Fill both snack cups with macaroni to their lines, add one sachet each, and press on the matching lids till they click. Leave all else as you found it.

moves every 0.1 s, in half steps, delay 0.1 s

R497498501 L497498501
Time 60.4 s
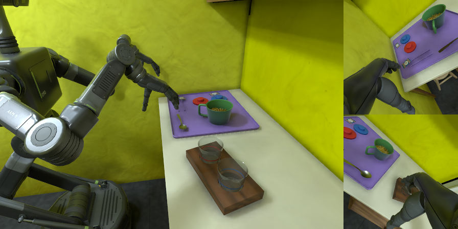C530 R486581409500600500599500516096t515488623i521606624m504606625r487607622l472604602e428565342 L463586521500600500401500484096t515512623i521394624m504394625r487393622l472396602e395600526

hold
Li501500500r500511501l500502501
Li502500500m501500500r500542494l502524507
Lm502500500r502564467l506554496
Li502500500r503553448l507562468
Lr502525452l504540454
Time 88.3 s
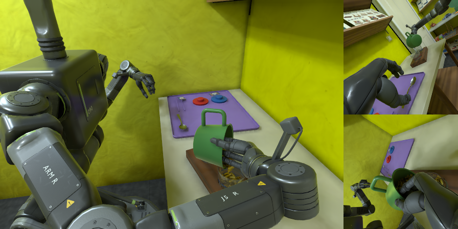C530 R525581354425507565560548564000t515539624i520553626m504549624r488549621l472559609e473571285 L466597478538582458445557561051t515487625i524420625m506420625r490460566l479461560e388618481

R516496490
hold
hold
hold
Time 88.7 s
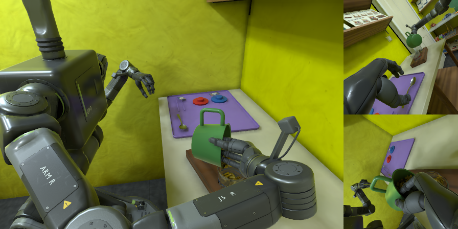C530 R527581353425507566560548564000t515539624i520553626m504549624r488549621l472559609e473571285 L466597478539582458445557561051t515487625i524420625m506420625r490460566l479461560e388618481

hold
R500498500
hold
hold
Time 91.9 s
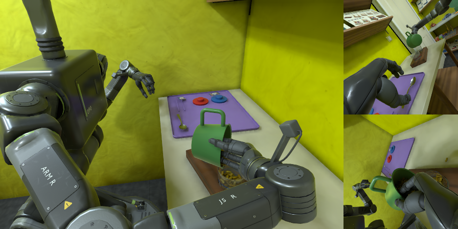C530 R526581353425505566560548564000t515538624i521553626m505549624r488550622l472559609e473572285 L466597478539582458445557561051t515487625i524420625m506420625r490460566l479461560e388618481

hold
hold
hold
hold
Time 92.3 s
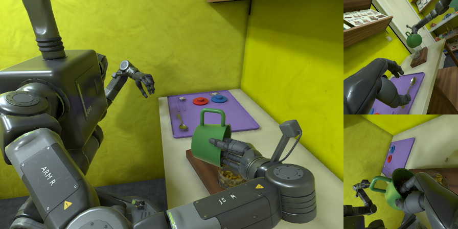C530 R526581353425505566560548564000t515538624i521553626m505549624r488550622l472559609e473572285 L466597478539582458445557561051t515487625i524420625m506420625r490460566l479461560e388618481

R485500508
R480500513501500503500
R519500489
R558498468
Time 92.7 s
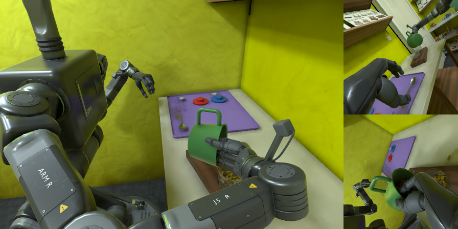C530 R524581354425504566559549565000t515538624i521552626m505549624r488550622l472559609e471572284 L466597478539582458445557561051t515487625i524420625m506420625r490460566l479461560e388618481

R517498493502500501500
R445500535e460506463
R450498524
R524496483502500501500
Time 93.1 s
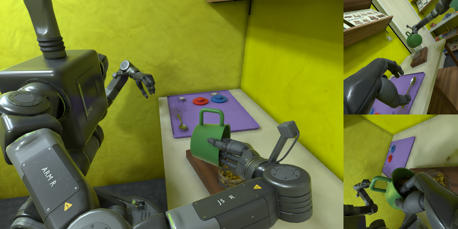C530 R523582355424504565559549565000t515538624i521552626m505549624r487550622l472559609e472572285 L466597478538582458445557561051t515487625i524420625m506420625r490460566l479461560e388618481

R568498462
R515500496t501528486i498478489m500496497r501496498
R454500531
R459498520
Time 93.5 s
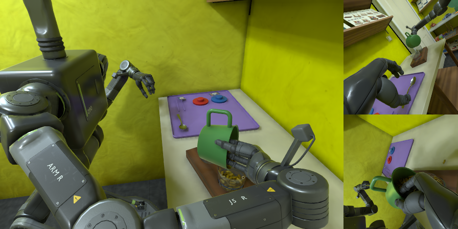C530 R528582352425503566558549565000t515538624i521552626m505549624r488550622l472559609e475571288 L466597478538582458445557561051t515487625i524420625m506420625r490460566l479461560e388618481

R500494496502500501500
R519496489
R511500496
hold
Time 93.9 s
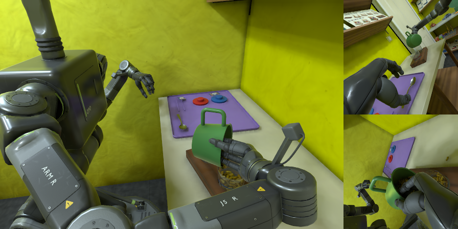C530 R527581352425502566558549565000t515538624i521552626m505549624r488550621l472559609e473572286 L466597478539582458445557561051t515487625i524420625m506420625r490460566l479461560e388618481

hold
hold
hold
R499498502m500497499r500497499
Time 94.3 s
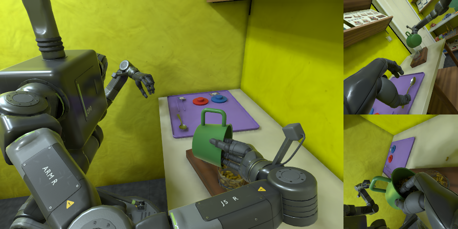C530 R527581352425502566558548565000t515538624i521552626m505549624r488550621l472559609e473572286 L466597478539582458445557561051t515487625i524420625m506420625r490460566l479461560e388618481

R487500509501498503500
R479502512501496503500
R516502490501496503500
R560500465503498504500r501496498
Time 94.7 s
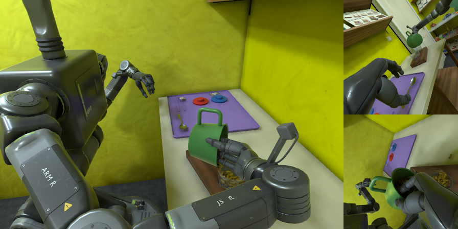C530 R526582352423501564556549566000t515538624i521552626m505549624r487550622l472559609e474573287 L466596478539582458445557561051t515487625i524420625m506420625r490460566l479461560e388618481

R529498486
R461498525e469506469
R449498526
R488496501
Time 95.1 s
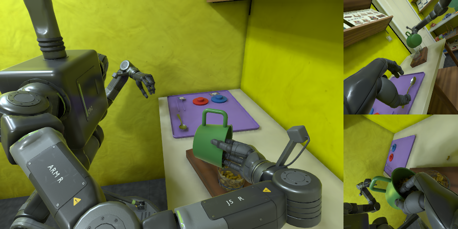C530 R526582353423499564555549567000t515538624i521552626m505549624r488550622l472559609e475573287 L466597478538582458445557561051t515487625i524420625m506420625r490460566l479461560e388618481

R519498489
hold
hold
hold
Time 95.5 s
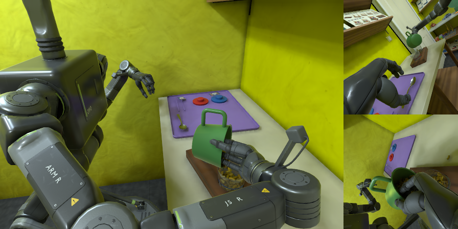C530 R527582352423499564555549567000t515538624i521552626m505549624r488550621l472559609e474572287 L466597478539582458445557561051t515487625i524420625m506420625r490460566l479461560e388618481

hold
hold
R500498500
hold
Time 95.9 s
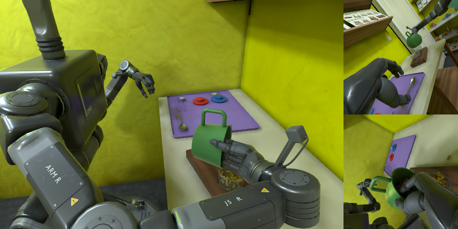C530 R527582352423499564555549567000t515538624i521552626m505549624r488550621l472559609e474572287 L466597478539582458445557561051t515487625i524420625m506420625r490460566l479461560e388618481

hold
hold
hold
hold
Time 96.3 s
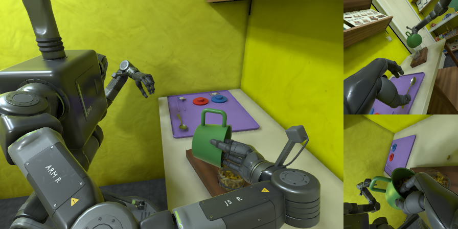C530 R527582352423499564555549567000t515538624i521552626m505549624r488550621l472559609e474572287 L466597478539582458445557561051t515487625i524420625m506420625r490460566l479461560e388618481

hold
R488498507502500501500
R484498510503500504500
R517500488
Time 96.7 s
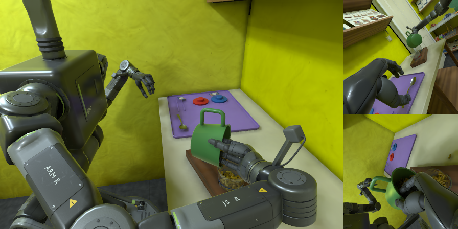C530 R525582353423499564555549567000t515538624i521552626m505549624r488550621l472559609e474573287 L466597478539582458445557561051t515487625i524420625m506420625r490460566l479461560e388618481

R560498465503500504500t502529487m500496498
R541498480
R475500519
R444498533
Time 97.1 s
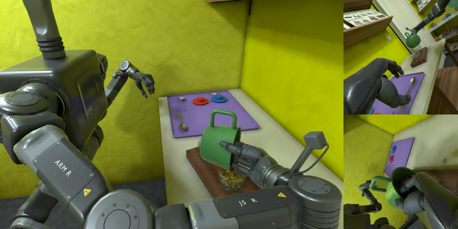C530 R532582350423496564554550568000t516538624i521552626m505549624r488549621l472559609e479572292 L466597478538582458445557561051t515487625i524420625m506420625r490460566l479461560e388618481

R473496509
R512496490
R520500492
hold
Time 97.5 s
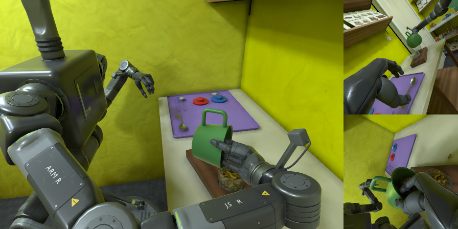C530 R527581351423496564554549568000t516538624i521552626m505549624r488549621l472559609e475573288 L466596478539582458445557561051t515487625i524420625m506420625r490460566l479461560e388618481

hold
hold
hold
hold
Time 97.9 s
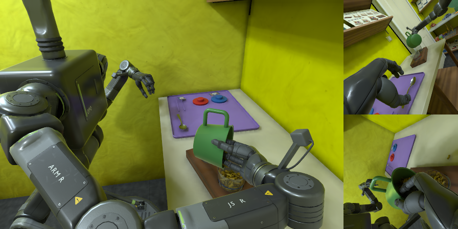C530 R528582352423496564554550568000t516538624i521552626m505549624r488549621l472559609e475573289 L466597478539582458445557561051t515487625i524420625m506420625r490460566l479461560e388618481

R500498500
hold
hold
hold
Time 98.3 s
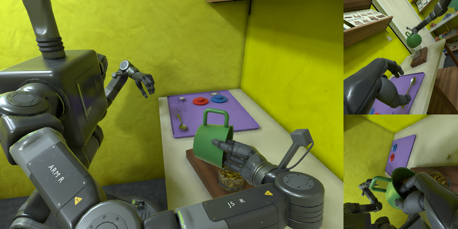C530 R528582351423496564554550568000t516538624i521552626m505549624r488549621l472559609e475573289 L466597478539582458445557561051t515487625i524420625m506420625r490460566l479461560e388618481

R496498503497500496500
R491498505494500490500
R484498510489498481500
R478498514486498475500
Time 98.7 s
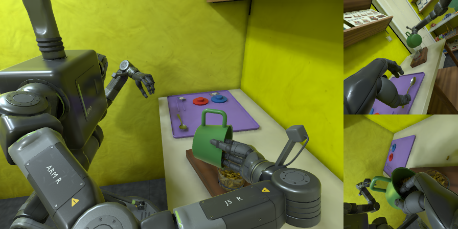C530 R527582352423502564556549566000t516538624i521552626m505549624r488549621l472559609e475573287 L466597478539582458445557561051t515487625i524420625m506420625r490460566l479461560e388618481

R475498514483498471500e478480471
R474500516484500470500e477480471
R471498528486500471500
R467498544486498475500
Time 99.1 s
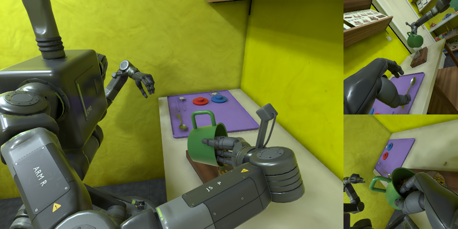C530 R521583356425526561566543562000t516538624i521552626m505549624r488549621l472559609e470569282 L466597478539582458445557561051t515487625i524420625m506420625r490460566l479461560e388618481

R468498569491498487500
R469498590
R468498600502500501500
R471496595504502504500
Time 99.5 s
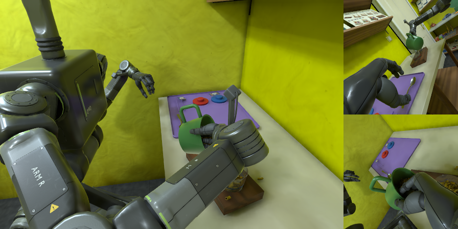C530 R514583371427536559569541560000t516538624i521552626m505549624r488549621l472559609e470569281 L466597478539582458445557561051t515487625i524420625m506420625r490460566l479461560e388618481

R483498576507502512500e523512525
R496500549513500520500e521514526
R512500517514500525500
R520500496516500526500
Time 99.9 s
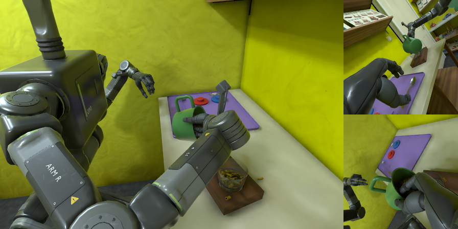C530 R511583385424524561564544563000t516538624i521552626m505549624r488549621l472559609e474572287 L466597478539582458445557561051t515487625i524420625m506420625r490460566l479461560e388618481

R519502489514500522500
R512500493509500513500
R506498496505500507500
R501498498
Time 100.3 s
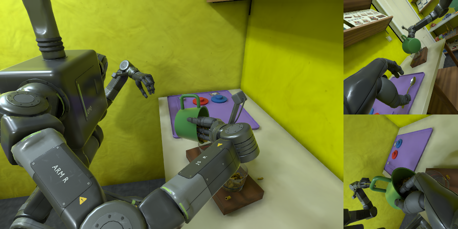C530 R514582384422509562558547566000t516538624i521552626m505549624r488549621l472559609e475576290 L466597478539582458445557561051t515487625i524420625m506420625r490460566l479461560e388618481

hold
hold
hold
hold
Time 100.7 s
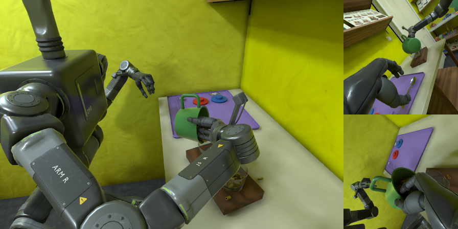C530 R514582384422508562558547566000t516538624i521552626m505549624r488549621l472559609e475576290 L466597478539582458445557561051t515487625i524420625m506420625r490460566l479461560e388618481

hold
hold
hold
hold
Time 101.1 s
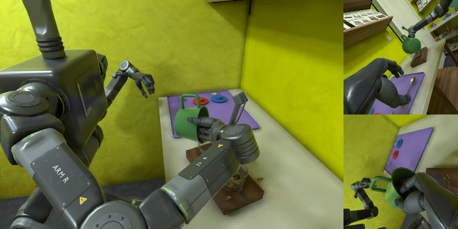C530 R514582384422508562558547566000t516538624i521552626m505549624r488549621l472559609e475576290 L466597478539582458445557561051t515487625i524420625m506420625r490460566l479461560e388618481

hold
R487498509
R481498511501500503500
R520498487503500504500
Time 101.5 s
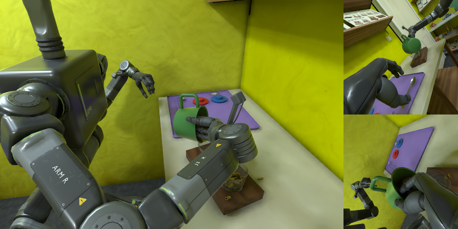C530 R512582385422508562558548566000t516538624i521552626m505549624r488549621l472559609e475576290 L466597478539582458445557561051t515487625i524420625m506420625r490460566l479461560e388618481

R557498466503500504500
R509498495503500504500
R447498532503500504500
R482498509503500504500
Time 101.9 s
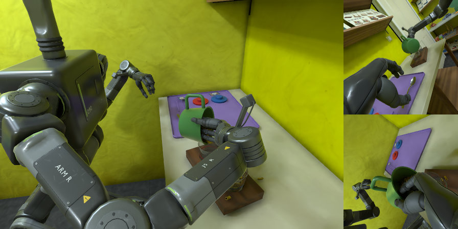C530 R515582383422505562556548567000t516538624i521552626m505549624r488549621l472559609e476576291 L466597478538582458445557561051t515487625i524420625m506420625r490460566l479461560e388618481

R553496466
R521498488503500504500e507494504
R455500529
R485500508503500504500
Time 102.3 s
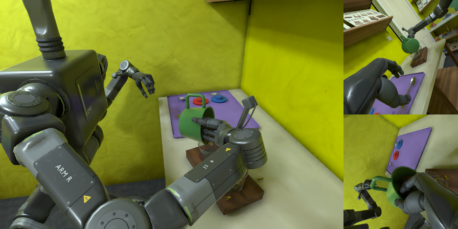C530 R515582383422502562555549568000t516538624i521552626m505549624r488549621l472559609e476577292 L466597478538582458445557561051t515487625i524420625m506420625r490460566l479461560e388618481

R552496468
R520498487503500504500
R454500526
R485500508503500504500
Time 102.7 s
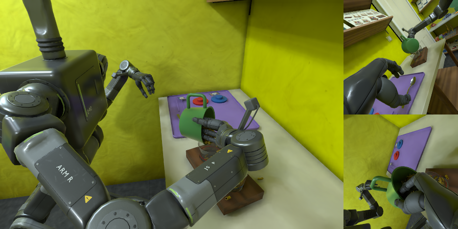C530 R516582383422500562554549568000t516538624i521552626m505549624r488549621l472559609e476577292 L466597478539582458445557561051t515487625i524420625m506420625r490460566l479461560e388618481

R552496468
R529496483
R464500523e486500484
R461500521
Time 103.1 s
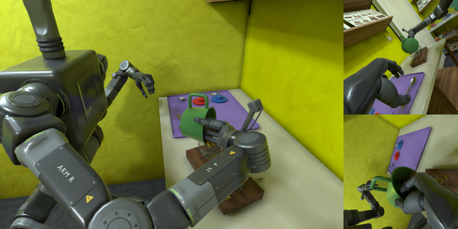C530 R518582382422498562554549569000t516538624i521552626m505549624r488549621l472559609e477578293 L466597478538582458445557561051t515487625i524420625m506420625r490460566l479461560e388618481

R502496496
R519498489
hold
hold
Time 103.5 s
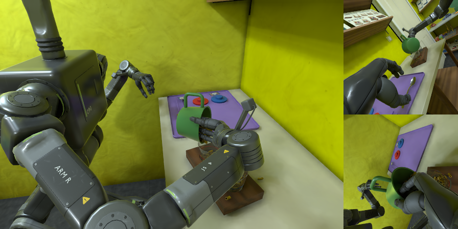C530 R516582383422498563554549569000t516538624i521552626m505549624r488549621l472559609e476578291 L466597478539582458445557561051t515487625i524420625m506420625r490460566l479461560e388618481

hold
hold
hold
R501500498
